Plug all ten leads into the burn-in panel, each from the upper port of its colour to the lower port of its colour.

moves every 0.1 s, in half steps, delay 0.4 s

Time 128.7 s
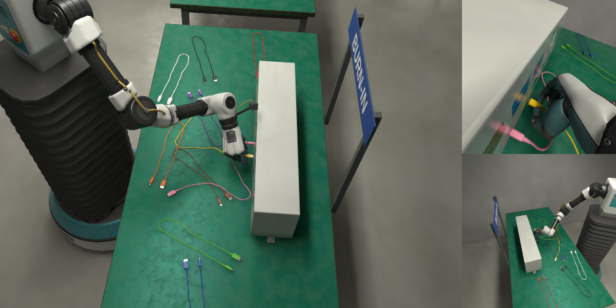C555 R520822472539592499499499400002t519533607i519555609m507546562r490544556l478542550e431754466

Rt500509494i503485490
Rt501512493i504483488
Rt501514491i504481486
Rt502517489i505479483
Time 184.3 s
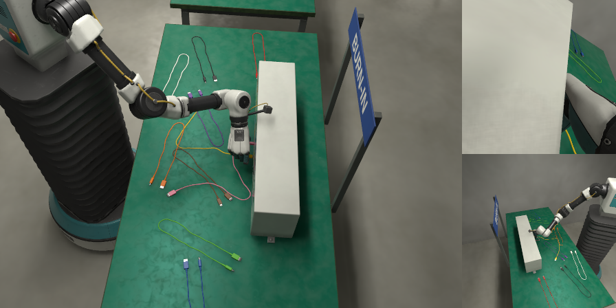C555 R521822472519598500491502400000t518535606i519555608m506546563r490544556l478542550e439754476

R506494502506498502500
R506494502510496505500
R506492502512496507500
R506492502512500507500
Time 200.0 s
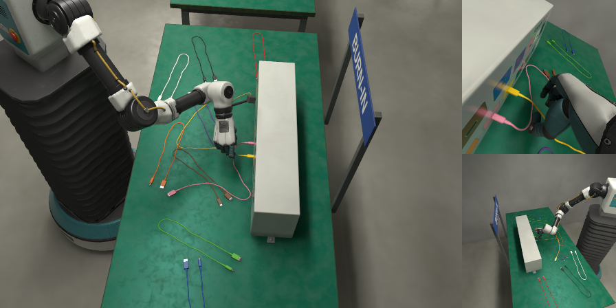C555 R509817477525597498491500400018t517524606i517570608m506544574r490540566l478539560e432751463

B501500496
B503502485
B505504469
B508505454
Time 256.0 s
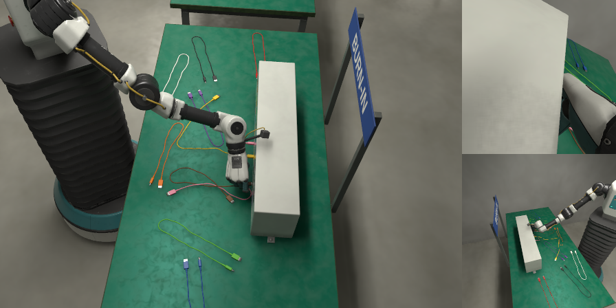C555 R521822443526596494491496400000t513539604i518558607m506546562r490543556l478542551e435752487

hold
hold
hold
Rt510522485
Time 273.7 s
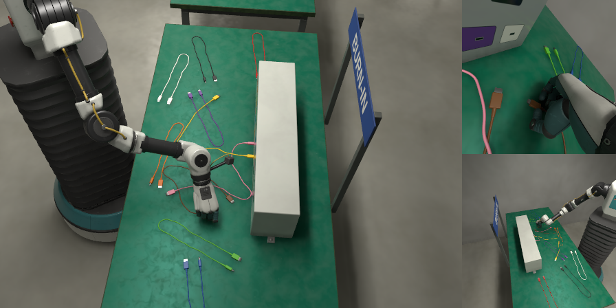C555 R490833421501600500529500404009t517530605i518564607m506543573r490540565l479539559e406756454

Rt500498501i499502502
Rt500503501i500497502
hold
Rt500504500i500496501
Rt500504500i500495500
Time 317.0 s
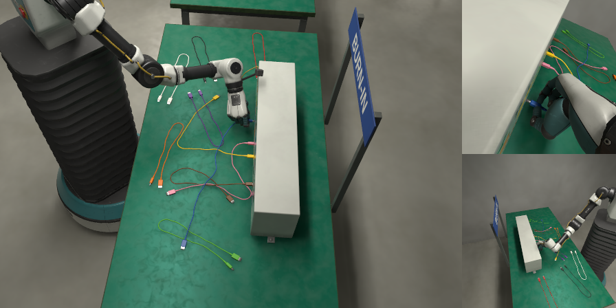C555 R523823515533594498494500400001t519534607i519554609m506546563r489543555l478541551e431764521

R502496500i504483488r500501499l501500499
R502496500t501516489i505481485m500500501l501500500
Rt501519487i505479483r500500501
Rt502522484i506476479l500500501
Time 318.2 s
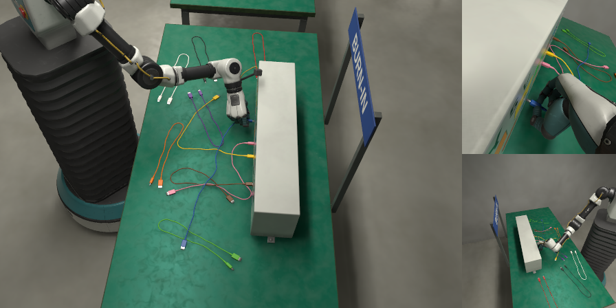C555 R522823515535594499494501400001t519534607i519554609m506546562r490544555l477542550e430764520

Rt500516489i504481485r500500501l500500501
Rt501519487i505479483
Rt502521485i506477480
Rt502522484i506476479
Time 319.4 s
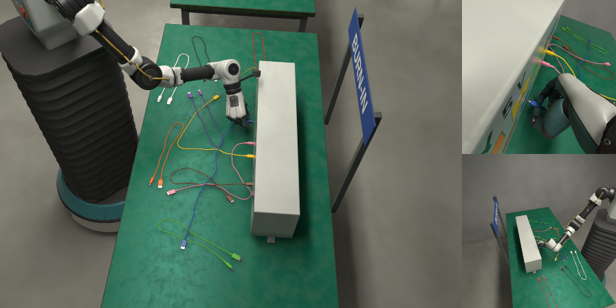C555 R522824515539592499492502400001t519534607i519554609m506546562r490544555l477542551e429765520

R504496499
R504496499t500512492i503484488m500500502r500500501l501500501
Rt500514491i503482486
Rt501517489i504479484
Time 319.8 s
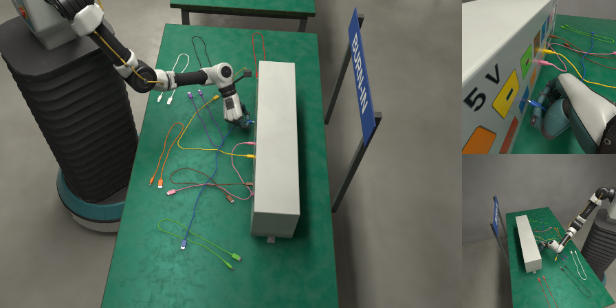C555 R523826515557582497490503401001t519534607i519554609m506546561r490544554l477542550e424768519

Rt502520487i505478481
Rt502522484i505476478
Rt503524482i507474476
R502496502500500498500
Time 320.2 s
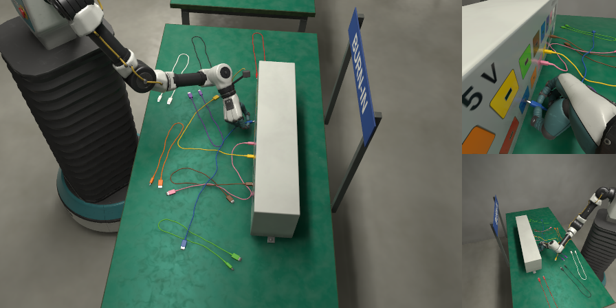C555 R524826515558581497490503401001t518534607i519554609m506546562r490544555l478542550e424768519

R500498502499500490500
R498500500497500482500
R496502499499498478500
R494502501499498482500t503522483i507475477
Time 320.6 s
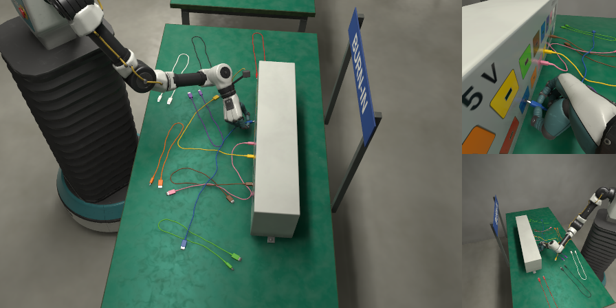C555 R524826515558581497490503401001t518534607i519554609m506546563r490544555l478542550e424768519

R494496501499500496500t502519487i506477481m500500499
R496490503500500514500t500515490i504481485m500500498r499501498l500500499
R498484502500500528500t499510493i503485489r499500499
R496484501501500536500
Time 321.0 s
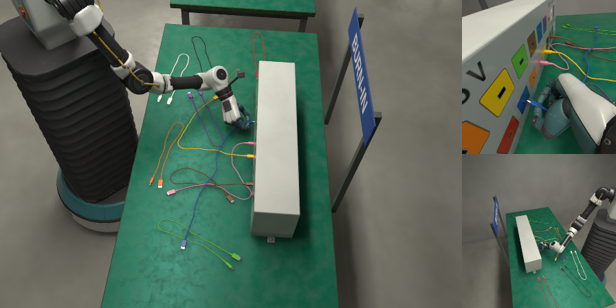C555 R524826515568573496491504400001t518534607i519555609m506546563r490544555l478542550e422769518

R496484501502500538500i503485489m500500501r500500501l501500501
R498482502502500540500
R498484502502500540500
R496484503502500538500
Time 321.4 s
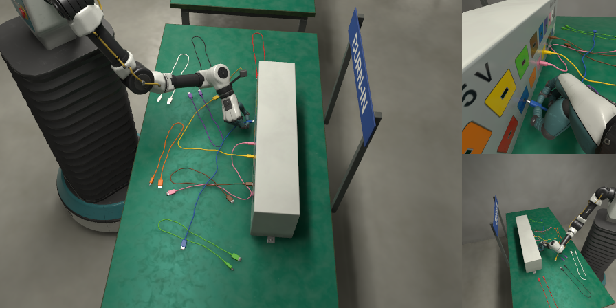C555 R523825515559581496491502400001t518534607i519554609m506546561r489544554l478542550e422769518

R496484501501500534500
R498486502502500528500
R500490502501502518500
R502494500
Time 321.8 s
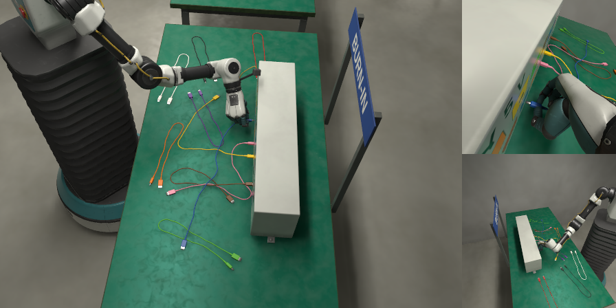C555 R522823515538592498490501400001t517534607i519554609m506546562r490544555l478542551e430765520

R504496499500500502500
R506496499
hold
hold
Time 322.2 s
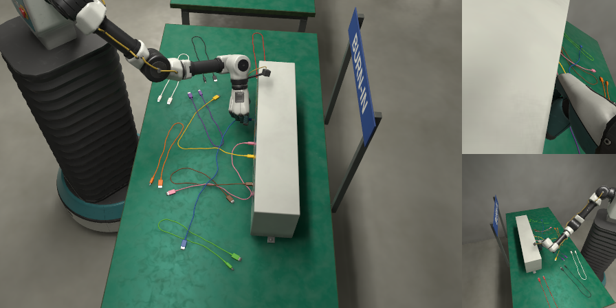C555 R522822515518598498490500401001t517534607i519554609m506546562r490544556l478542551e437760524

Rt502513492i504483487r500499500
Rt503516490i505480484
Rt503518488i505478482
R500494500500500502500t503522485i506476478
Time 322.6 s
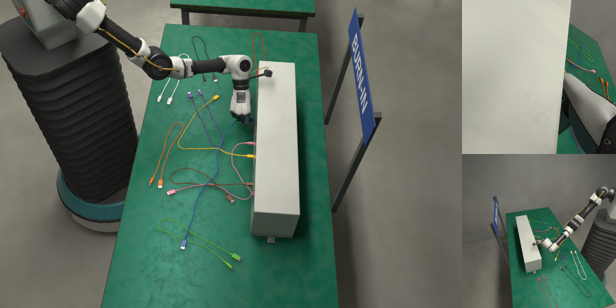C555 R523822515518598499490500401001t517534607i519554609m506546562r490544556l478542551e438758526

R502492502501500506500t504524482i507474475
R504492501501502506500
R504494501500506500500
R506496501499504494500
R506498501498500488500
R508498499498496488500
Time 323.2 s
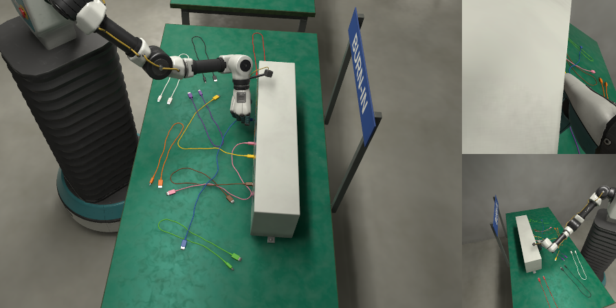C555 R523822515516599499490501401001t517534607i519554609m506546562r490543556l478542551e439758526

R506498497499492494500
R508496499500494502500
R510494501501498508500
R510494501501502506500
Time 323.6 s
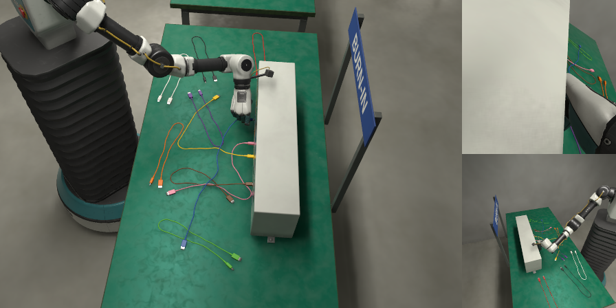C555 R523822515518598498488500401000t516535606i519555609m506546562r490543556l478542551e440757527

R508494501500502500500
R508496501499502496500t506522484i507473474
hold
hold
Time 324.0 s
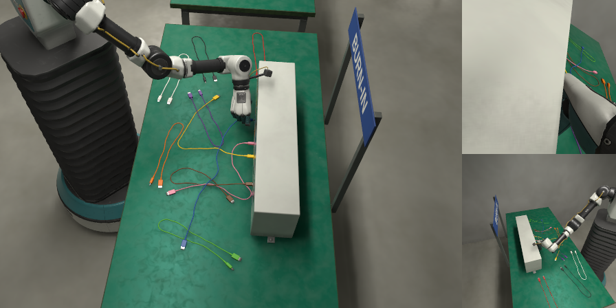C555 R523822515518598499491500400000t516535606i519555609m506546562r490543556l478542551e439758526

hold
R504494501
R500494502
hold
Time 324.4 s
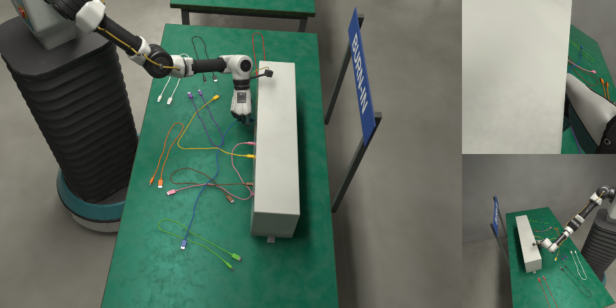C555 R523822515518598499490500400000t516535606i519555609m506546562r490543556l478542551e440757526

hold
hold
R502500502500502486500
R500504500498502474500
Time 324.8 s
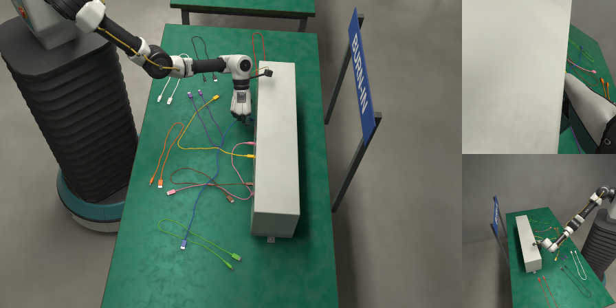C555 R523822515518598499490500400000t516535606i519555609m506546562r490543556l478542551e439758526

R500504500497500466500
R500504500497500468500
R502502502499500480500
R502498502501500492500
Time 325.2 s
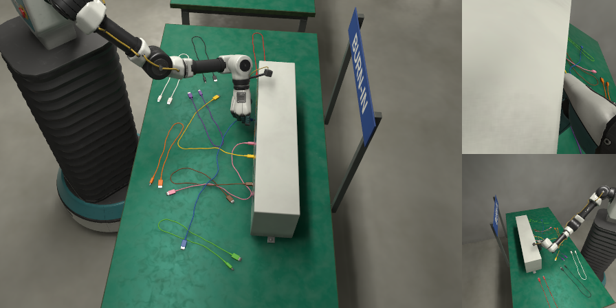C555 R523822515521598498490501401000t516535606i519555609m506546562r490543556l478542551e438759525

hold
hold
R496496501
R490496501
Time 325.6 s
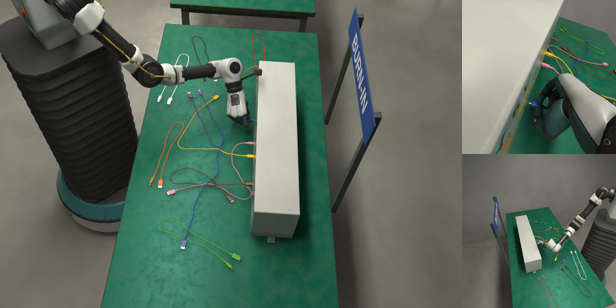C555 R523823515539592497490501401000t516535606i519555609m506546562r490543556l478542551e431764521

R490494499500504502500
R492490501501508504500t506519487i506475478
R500488500t505515491i505478482m500500499r500501498l500500499
R502494500500504502500t505511493i504482485m500500498
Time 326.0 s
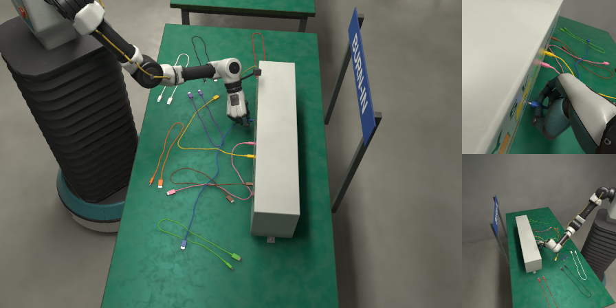C555 R523823515540592498490502401000t516535606i519555609m506546562r490543556l478542551e430764521

R506496499t502509494i504485488m500500499r500501499
R506496501t501510494m500500501
R506494501t501512493i504485489r500500501l500500501
Rt500515491i504483486
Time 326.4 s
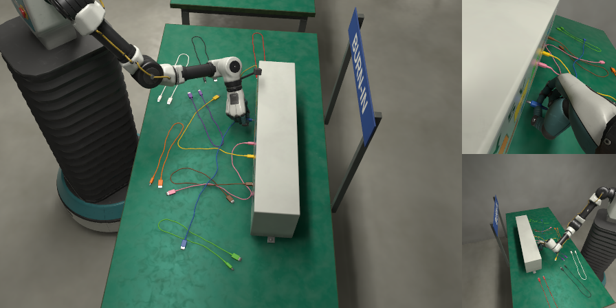C555 R522822515538592497487502401001t519534607i519554609m506546562r490543555l478542550e431764521

Rt501518489i505481484
Rt501520487i505478482
Rt501523485i506477479
Rt502524484i507476478
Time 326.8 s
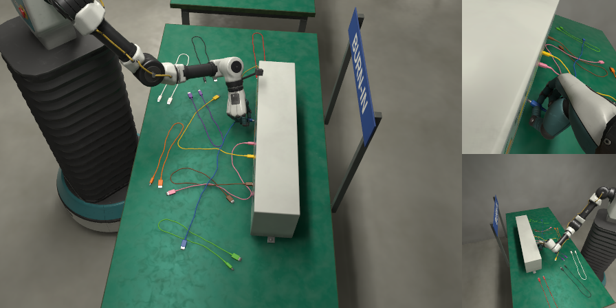C555 R523822515538593496486502401001t521533607i519554608m506546561r490544554l478542550e432763522

Rt502525482i507475476
Ri507475477
R500496502499498496500
R496496503501494492500
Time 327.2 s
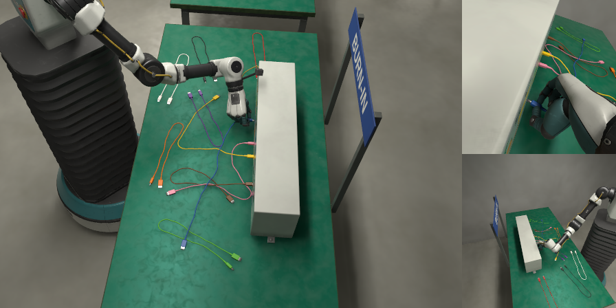C555 R523822515538593496485502401001t520533607i519554608m506546562r490544555l477542551e432763522

R492498503501492490500
R490498501501492490500t501523484i506476479l501500500
R490498501499494492500t501519487i505479483m500500499r500500499l501500499
R492496501499496496500t500515490i504482486m500500498
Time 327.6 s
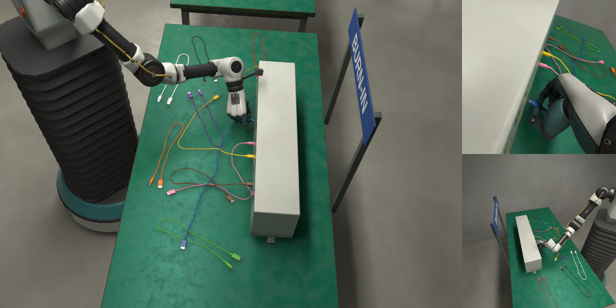C555 R523822515538592496486502401001t520534607i519554608m506546562r490544555l477542551e432763522

R496496503t499510493i503486490m500500499l500500499
hold
Rm500500501r500500501l500500501
hold
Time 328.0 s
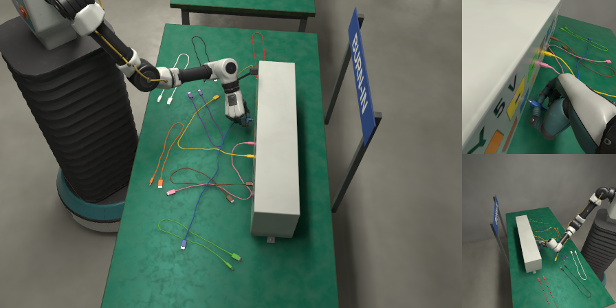C555 R522823515544590498491503400001t520534607i519554608m506546562r490544555l478542550e427766518

R500496500496494501500
R500496498494488503500
R500498498492484503500
R502496498492486503500
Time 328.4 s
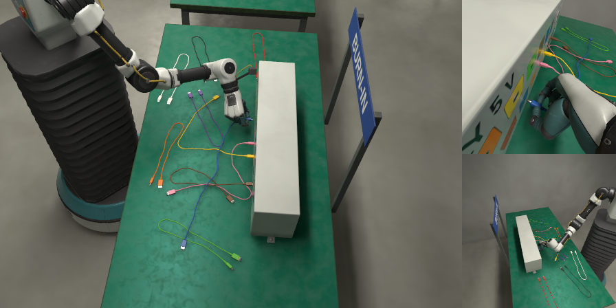C555 R522823516545589499492503400001t520534607i519553608m506546561r490544555l478542550e426767518

R504496499496490501500
R506496501
hold
hold
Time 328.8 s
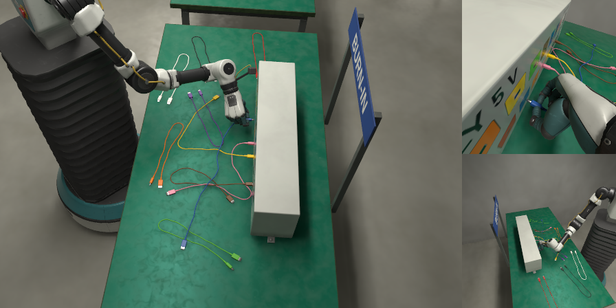C555 R522823515543590499499499400001t520533607i519553608m506546561r490544556l478542551e426767517

hold
R502496500
R504496501
Rt499512492i503485489m500499501
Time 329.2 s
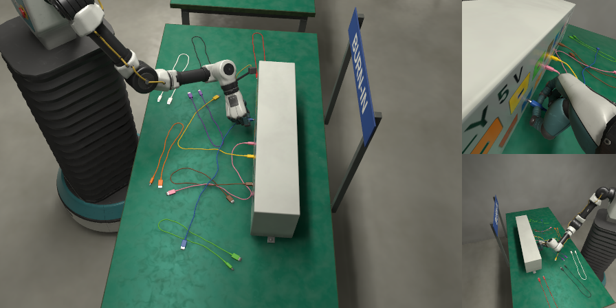C555 R523823515543590499503498400001t520534607i519553608m506546561r490544556l478542551e426767517

Rt500515490i504483487
Rt500518489i504481485
Rt501520486i505479482
Rt501523484i506477480
R502494500500498502500t501525481i506475477
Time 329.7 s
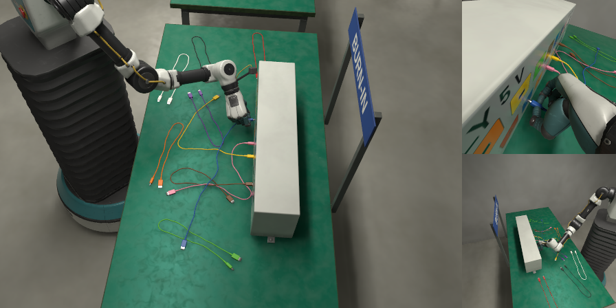C555 R524823515543590499503498400001t520534607i519554608m506545562r490544556l478542551e426767517

R504494499499494504500
R504494499499494506500
R506494499
hold
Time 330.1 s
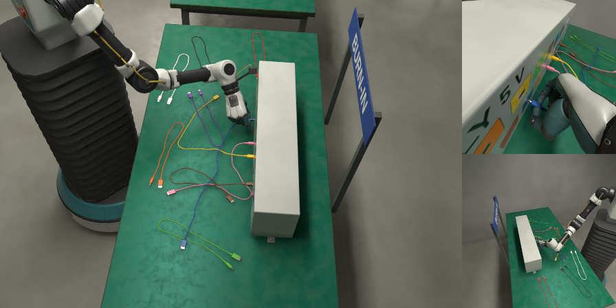C555 R524823515543590499503498400000t520534607i519554608m506545562r490544556l478542551e426767517

hold
R504492501501500506500
R504490501500500512500
R504490501500500514500
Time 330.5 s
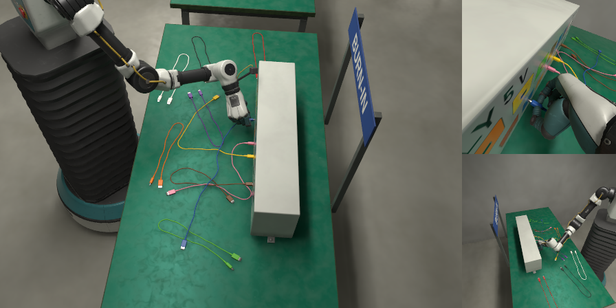C555 R524823515540592500506498400000t519534607i519554608m506545562r490544556l478542551e427766517

R504490499500500512500
R504490499501496510500
R504490499499496508500
R504492501499502506500
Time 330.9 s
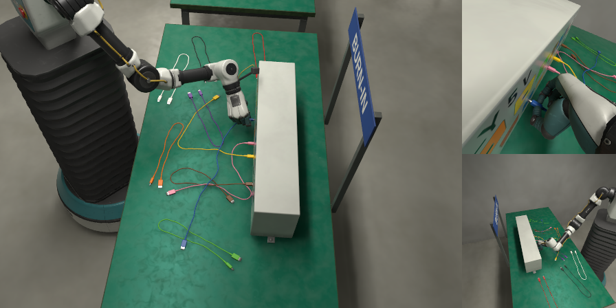C555 R524822515536593501506498400000t519534607i519554608m506545562r490544556l478542551e428765518

R503492504500510502500
R502494502499506496500
R504496499499498494500
R504496499499496494500
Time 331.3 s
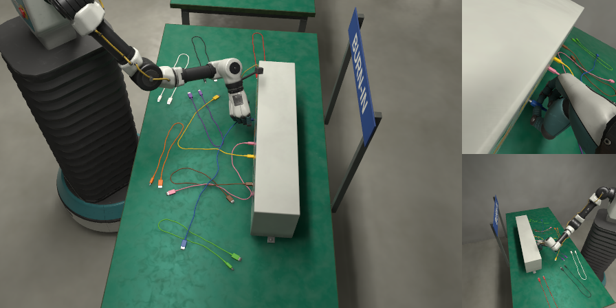C555 R524822515529596501508499400000t519534607i519554608m506545562r490544556l478542551e430764518

hold
hold
R504492501501500504500
R504490501501500510500
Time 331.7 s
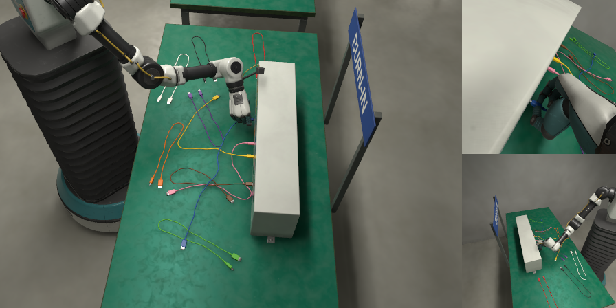C555 R524822515530596500506498400000t519535607i519554608m506545562r490544556l478542551e431764519

R506492501501504506500
R506494501500506498500
R506496501498504488500
R506496499498498484500
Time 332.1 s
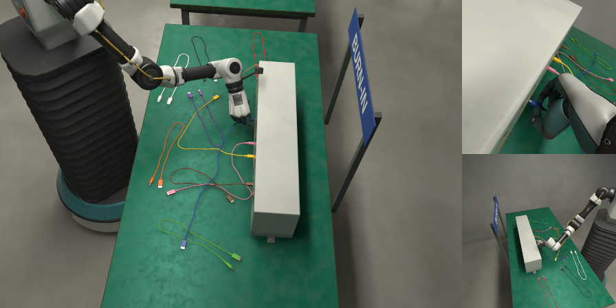C555 R524822515530595500507498400000t519535607i519554608m506545562r490544556l478542551e431764519

R506496497501494490500
R506494497500490498500
R506492499501494506500
R506490499499500510500
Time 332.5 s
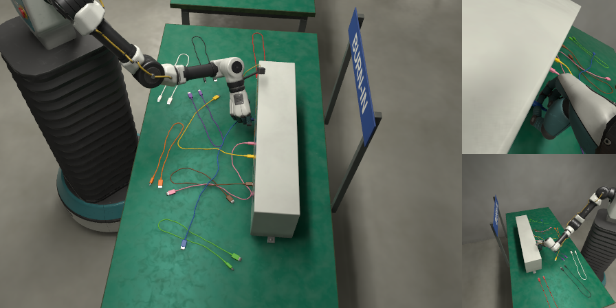C555 R524822515530595500504499400000t519535607i519554608m506545562r490544556l478542551e432763520

R506490501499504506500
R504494501500504498500
hold
hold
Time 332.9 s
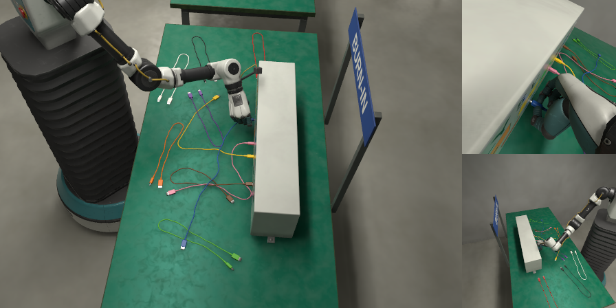C555 R524822515532595501509499400000t519535607i519554608m506545562r490544556l478542551e430764518

hold
R506492499501500504500
R506492501499502506500
R506492501499504504500
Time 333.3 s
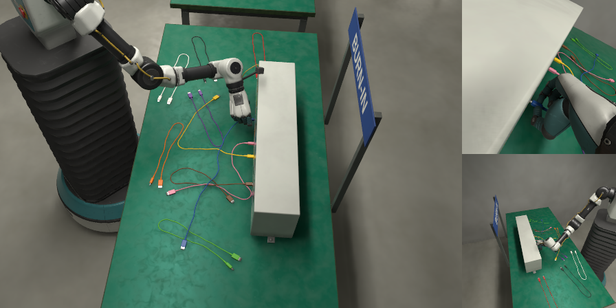C555 R524822515530595501507499400000t518535607i519554608m506545562r490544556l478542551e431764519

R508494501500506498500
R508496501501502492500
R508496501500498488500
R510494499501494490500
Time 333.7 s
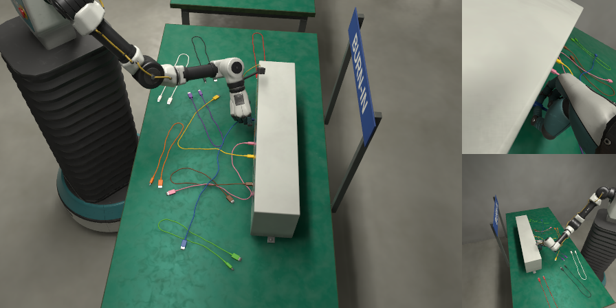C555 R524822515528596500506499400000t518535607i519554608m506545562r490544556l478542551e432763519

R512492498500492498500
R512492498499496504500
R512490500499500508500
R512490500501502504500
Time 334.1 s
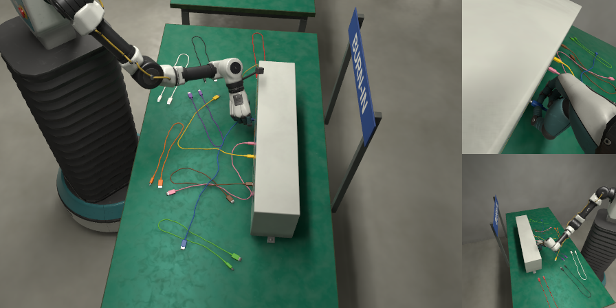C555 R525822515533595501506499400000t518535607i519554608m506545562r490544556l478542551e431764519

R510494501500504498500
hold
hold
hold
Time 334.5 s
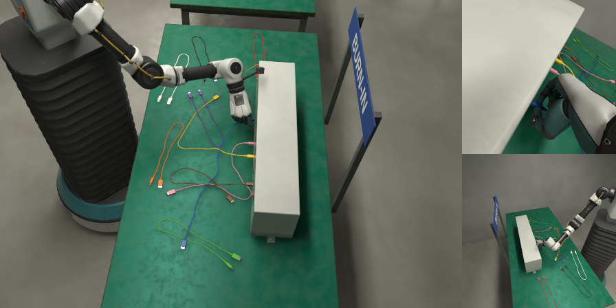C555 R525822515530595501508499400000t518535607i519554608m506545562r490544556l478542551e431763519

R508494499
R510494499
R512494500
hold
R512492500
R512492498
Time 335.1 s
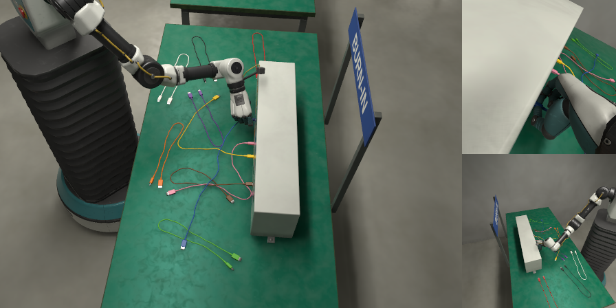C555 R525822515531595501506499400000t518535607i519554608m506545562r490544556l478542551e432763520

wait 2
R508494499t502524480i506475478
R504494499
R500494500
R496496501
R494496501
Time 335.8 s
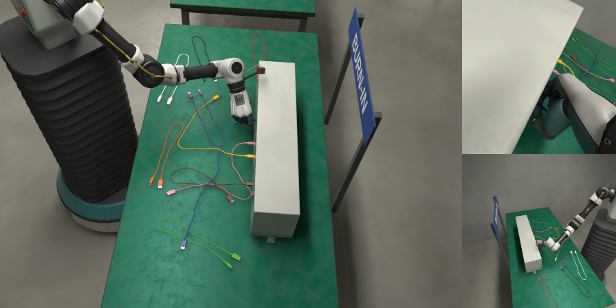C555 R526822515531595501506499400000t518535607i519554608m506545562r490544556l478542551e432763520

R490496501
Rt502522482i506476480
Rt501519485i505478483m500501499r499500499
Rt500515488i504481487
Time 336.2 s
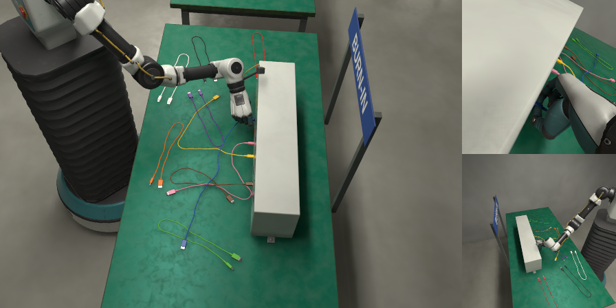C555 R525822515531595501506499400000t518535607i519554608m506545562r490544556l478542551e432763519

R494496499t500518486i505479484
Rt500520483i505477481m500500501
Rt501523481i506475478r500500501
Rt501524480i506474477
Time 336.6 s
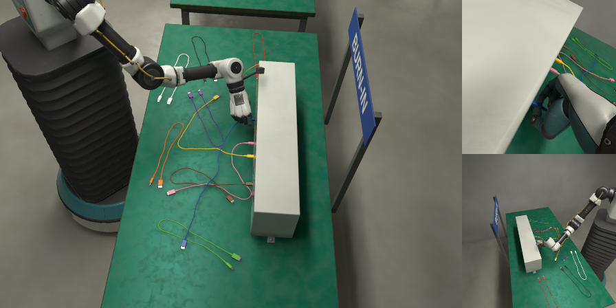C555 R525822515531595500506498400000t519535607i519554609m506545562r490544555l478542551e431764519

hold
hold
R492496501
hold
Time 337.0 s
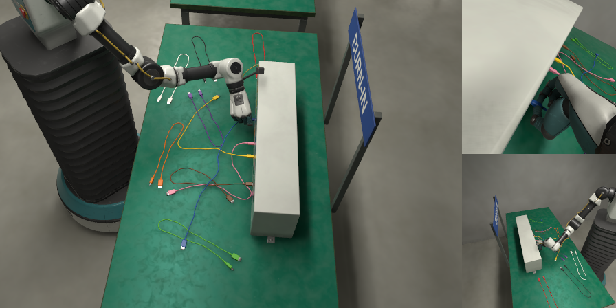C555 R525822515531595501506498400000t519535607i519554609m506545562r489544555l477542551e431764519

hold
Rt500517490i503482488
Rt500503498i501496498
R492496501t500498500i500501500
Rt500496500i499504500
Rt499493500i498509499m500499502r500499501l500499501
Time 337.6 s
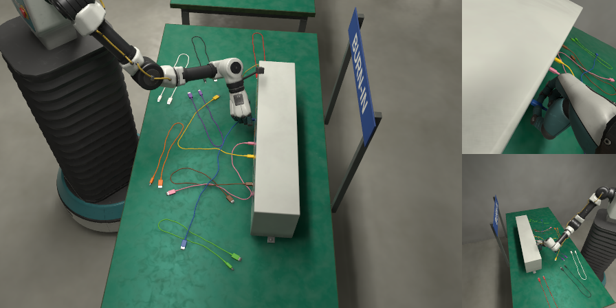C555 R525822515531595500506498400000t519535607i519554609m506545563r489543556l477542551e431764519

Rt498491499i498511498m500499505r500500503l500499503
Rt498497500i499507499m500500506r500499504l501499504
Rt499501499i500502499m500500506r500498507l501498506
R494492501t500502500i500501500m500500506l501499503
